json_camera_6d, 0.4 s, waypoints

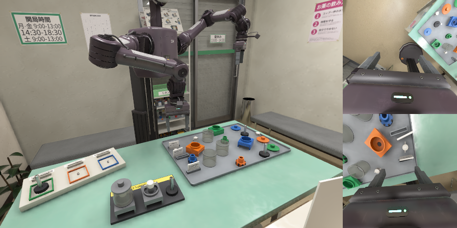R 31 67 803, 5 94 35, -98 11 -17, 82. L 436 -335 1054, 5 94 35, -53 32 -79, 110. Base. Camera 452, -5 -94 -35
{"right": {"position": [0.031, 0.067, 0.803], "rotation": [0.198, 0.333, -0.922, -0.979, 0.111, -0.170], "gripper": 0.082}, "left": {"position": [0.436, -0.335, 1.054], "rotation": [0.849, 0.148, -0.508, -0.527, 0.322, -0.787], "gripper": 0.110}, "base": [0.000, 0.000, 0.000]}

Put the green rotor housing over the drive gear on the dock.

{"right": {"position": [0.158, 0.048, 0.874], "rotation": [0.385, 0.305, -0.871, -0.922, 0.176, -0.345], "gripper": 0.082}, "left": {"position": [0.437, -0.335, 1.055], "rotation": [0.849, 0.147, -0.508, -0.527, 0.321, -0.787], "gripper": 0.110}, "base": [0.000, 0.000, 0.000]}
